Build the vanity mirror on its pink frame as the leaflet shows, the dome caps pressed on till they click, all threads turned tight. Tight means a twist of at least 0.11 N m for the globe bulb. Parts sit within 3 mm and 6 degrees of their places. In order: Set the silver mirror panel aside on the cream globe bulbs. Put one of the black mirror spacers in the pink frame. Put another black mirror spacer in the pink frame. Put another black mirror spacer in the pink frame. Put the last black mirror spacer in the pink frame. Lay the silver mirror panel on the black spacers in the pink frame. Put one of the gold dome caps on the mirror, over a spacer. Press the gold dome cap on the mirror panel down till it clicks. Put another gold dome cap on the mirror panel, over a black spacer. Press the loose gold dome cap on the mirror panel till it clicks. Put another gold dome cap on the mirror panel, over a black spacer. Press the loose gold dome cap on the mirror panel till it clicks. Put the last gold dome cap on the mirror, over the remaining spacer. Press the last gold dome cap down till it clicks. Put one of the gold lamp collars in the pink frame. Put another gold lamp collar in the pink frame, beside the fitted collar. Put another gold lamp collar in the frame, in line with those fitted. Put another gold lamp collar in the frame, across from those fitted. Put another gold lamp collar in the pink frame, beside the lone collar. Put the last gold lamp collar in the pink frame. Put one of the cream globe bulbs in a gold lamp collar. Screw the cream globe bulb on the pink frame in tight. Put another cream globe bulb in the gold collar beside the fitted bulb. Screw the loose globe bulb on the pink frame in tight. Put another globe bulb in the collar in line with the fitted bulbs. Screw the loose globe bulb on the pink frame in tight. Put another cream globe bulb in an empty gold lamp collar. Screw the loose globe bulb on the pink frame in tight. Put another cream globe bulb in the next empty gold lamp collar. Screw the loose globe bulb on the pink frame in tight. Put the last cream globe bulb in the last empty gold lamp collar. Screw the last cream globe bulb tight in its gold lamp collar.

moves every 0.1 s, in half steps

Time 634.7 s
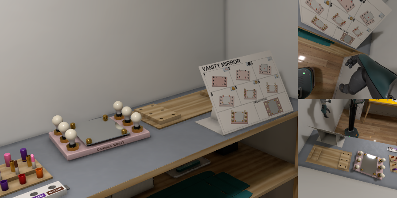C519 R662618616514589457473545585060t514509624i524585626m506584625r490540566l479539560e730562567

hold
hold
hold
hold
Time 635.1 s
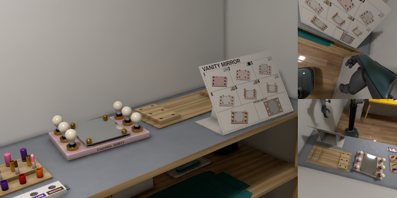C519 R663619616514589457473545585060t514509624i524585626m506584625r490540566l479539560e730562566

R496510507504500502500t501506500i500495500m500494500
R494522517511500503500t501511500i500490500m500489500
R492534530520500506500t500512500i500489500m500488500
R491544537527498508500t500511500i500488500m500488500
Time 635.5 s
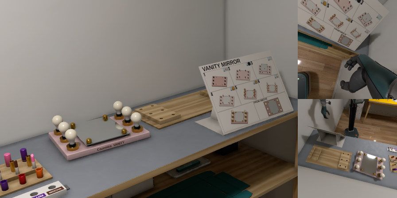C519 R662623620512592463472539588042t515518624i524576626m506575625r490540566l479539560e730563566

R488560548532498511500t500510500i500487500m500488500
R486572558539500512500t500509500i500488500m500489500e503528500
R481580567544500514500t500509500i500493500m500495500e498542507
R477584574545500515500t500503500i500496499m500496500
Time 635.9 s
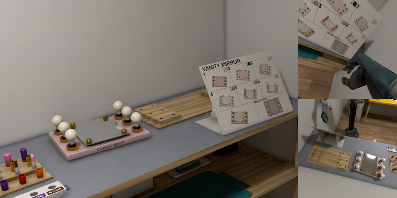C519 R658639634503600491468509594016t515531624i524562626m506562625r490540566l479539560e731568566

R474582574541500514500t500503500
R473570573534500512500t500502499i499497499m500497499e481560532
R472556566524500508500t501507498i499496499m500496498r500501498l500501498e475556538
R472542557515500505500t500502500i499500500m500499500r500501500l500500499
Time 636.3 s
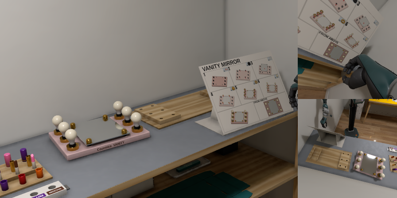C519 R653652649495599511468488594008t516535623i523558625m506558624r490540565l479539559e727579573

R476528545510500502500t500505499i500499500m500498500r500500499l500500499
R481514532t500508498i500497499m500497499r500500497l500500497
R488504517t499498501i501502501m500502501r500500501l500500501
Rm500503501
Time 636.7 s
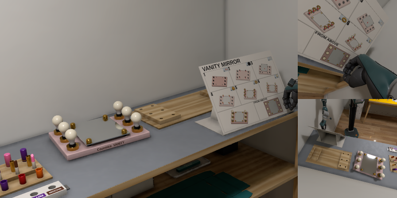C519 R649655655494599514468485594005t515538623i524558625m506558625r490540564l478539558e723581579

Ri500503501r500500502l501500502
Rr500500501
hold
R496500504
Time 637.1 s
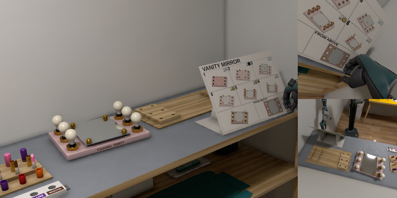C519 R650655655494599514468485594011t515534625i523560625m506560625r490540566l479539559e723582579

R488502514
R483504519
R483502519
R484500512
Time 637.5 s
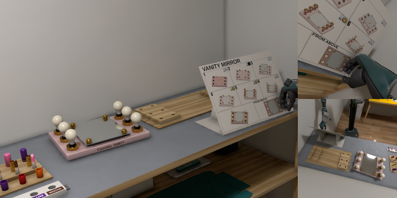C519 R647656658494599514468485594011t515534625i523560625m506560625r490540566l479539559e720581583

R480498505
R479498501m500501500
R477498499
R477500499m500502500
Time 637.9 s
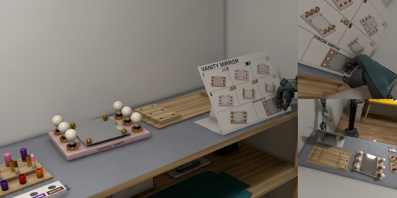C519 R643656659494599514468485594011t515534625i523560625m506559625r490540566l479539559e718581585

R477500499
R479500501m500502501
R477498499
R477498499
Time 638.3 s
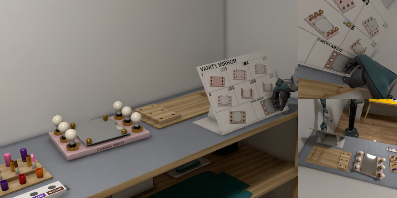C519 R639656660494599514468485594011t515534625i523560625m506560625r490540566l479539559e715581588

R477500499e486506514
R479500501e484504515
R480500500e485492517
R479498498m501502501e484486518
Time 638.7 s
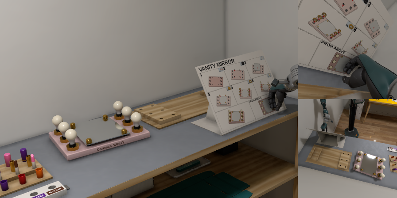C519 R634656660495599514468485594011t515534625i523560625m506560625r490540566l479539559e713581591

R476498498e483484519
R480498500
Rm500501500
hold
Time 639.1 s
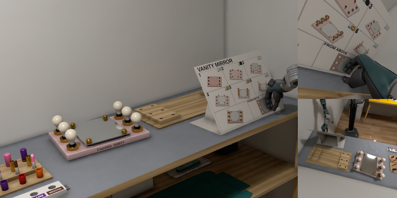C519 R631656660495599514468485594012t515534625i523560625m507561626r490540566l479539559e710579594

hold
R507494485t500498500i500502500m500502500
R515488469t500492500i500508500m500507500
R525480451t500487500i500513500m500512500
R531472437t500483500i500517500m500515500
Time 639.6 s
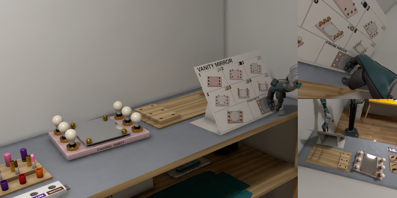C519 R634654655495599514468485594025t515527625i523567625m507568626r490540566l479539559e714579590

R532456420496498498500t500482500i500518500m500517500
R529442409492496497500t500482500i500518500m500517500
R521426400485492495500t501483500i500516500m500516500e547482436
R512416400479490492500e535480447
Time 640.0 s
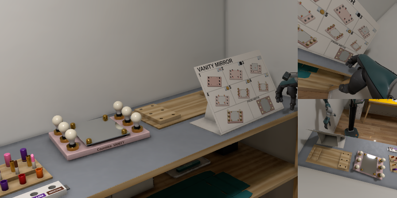C519 R640643638496600509466490593069t515505625i523590626m507589626r490540566l479539559e725578577

R502412407476488490500m500505499e526476464
R496416415476486490500e510478482
R492426428478488491500e503486494
R492436439482490493500
